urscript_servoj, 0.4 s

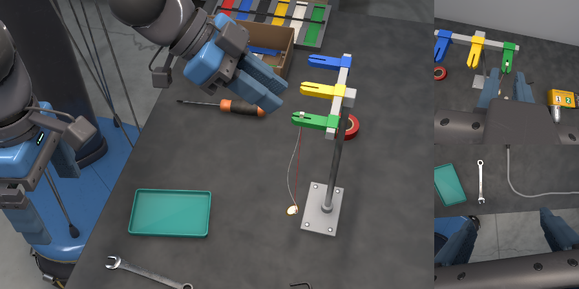R joints 0 42 77 0 -111 135, 679 -216 344, 15 0 -99, 70 -70 10, 94. L joints -24 34 78 -45 -82 55, 718 102 355, 64 48 -60, 60 -80 0, 24. Torso joints 820. Camera 1115 -251 903, -53 34 -78, 59 80 -5
servoj([0.0012, 0.7379, 1.3492, 0.0023, -1.9406, 2.3519]) # right
rq_move(0) # right
servoj([-0.4178, 0.5948, 1.3636, -0.7785, -1.4398, 0.9566]) # left
rq_move(191) # left
set_torso([0.820])

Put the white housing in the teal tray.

servoj([0.0012, 0.7386, 1.3476, 0.0024, -1.9397, 2.3519]) # right
servoj([-0.3821, 0.6200, 1.2870, -0.7790, -1.3701, 0.9730]) # left
